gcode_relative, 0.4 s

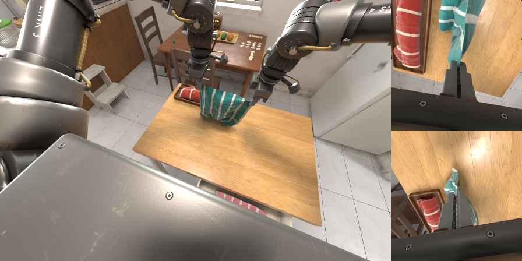R 575 -51 1119, 11 6 -99, -99 0 -11, 2. L 563 187 1139, 10 3 -99, -99 -1 -10, 2. Base. Camera 115 26 1520, 50 20 -84, 37 -93 0

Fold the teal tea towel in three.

T1 G91 G1 X-38.8 Y0.2 Z-32.2 A-0.9 B0.2 C-0.2 S0.0
T2 G91 G1 X-41.9 Y-0.5 Z-33.2 A0.0 B0.0 C0.0 S0.1
